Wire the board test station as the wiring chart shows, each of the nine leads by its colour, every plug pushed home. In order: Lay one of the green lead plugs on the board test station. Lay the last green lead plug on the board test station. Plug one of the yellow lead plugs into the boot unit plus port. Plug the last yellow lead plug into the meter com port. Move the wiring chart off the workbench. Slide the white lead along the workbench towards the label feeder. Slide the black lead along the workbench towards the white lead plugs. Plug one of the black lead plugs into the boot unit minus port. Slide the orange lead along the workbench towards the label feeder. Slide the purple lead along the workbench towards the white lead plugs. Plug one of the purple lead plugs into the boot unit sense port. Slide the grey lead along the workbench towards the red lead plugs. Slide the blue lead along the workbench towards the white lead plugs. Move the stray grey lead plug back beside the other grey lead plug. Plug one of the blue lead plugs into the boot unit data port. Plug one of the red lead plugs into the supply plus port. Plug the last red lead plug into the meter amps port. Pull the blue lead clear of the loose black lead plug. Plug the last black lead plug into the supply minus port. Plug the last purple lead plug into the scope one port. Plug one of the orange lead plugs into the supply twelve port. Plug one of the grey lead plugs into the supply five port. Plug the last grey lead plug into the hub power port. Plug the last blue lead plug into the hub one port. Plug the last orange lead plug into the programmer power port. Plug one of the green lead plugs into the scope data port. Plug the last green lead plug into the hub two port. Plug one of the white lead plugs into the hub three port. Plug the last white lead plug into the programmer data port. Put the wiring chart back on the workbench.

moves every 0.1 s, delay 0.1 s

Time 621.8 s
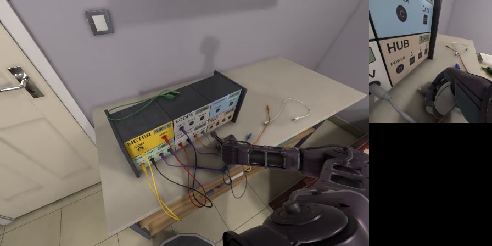C547 R541639352465584541579502561000t515530590i516548592m506537555r492534549l482534544e595580291 E478547

R499470501486502519500
R498471501483502523500i504482487m500501499r499501499l500501499
R495476503481503526500
R493482507480504528500
R491492511483503525500
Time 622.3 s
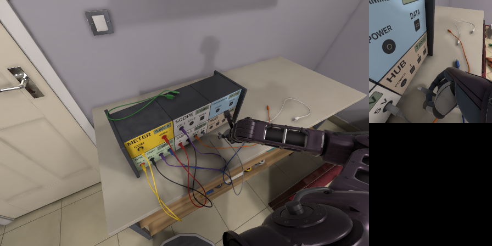C547 R539627353436574521572548550000t515530590i515547592m506538553r491535548l482535543e600566290 E478547

R490507514489502517500r500501499
R491514511494501509500
R495510506
R498503501
R500500499500500500500
